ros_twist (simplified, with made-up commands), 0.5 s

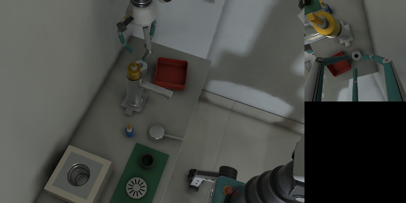R 568 -218 123, 0 0 -100, 65 -76 0, 48, tips 0 -32 199, 25 14 199, -26 15 198. Base. Camera 369 355 840, 13 -49 -86, -95 -31 4

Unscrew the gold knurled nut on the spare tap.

twist: {linear: {x: -0.024, y: 0.131, z: 0.171}, angular: {x: 0.01, y: -0.01, z: -0.67}}
gripper: {position: 0.059}
thumb: {thumb_x: 0.000, thumb_y: -0.003, thumb_z: 0.000}
index: {index_x: 0.004, index_y: 0.003, index_z: 0.001}
middle: {middle_x: -0.003, middle_y: 0.002, middle_z: 0.001}
cmd_vel: {linear: {x: 0.000, y: 0.000}, angular: {z: 0.000}}
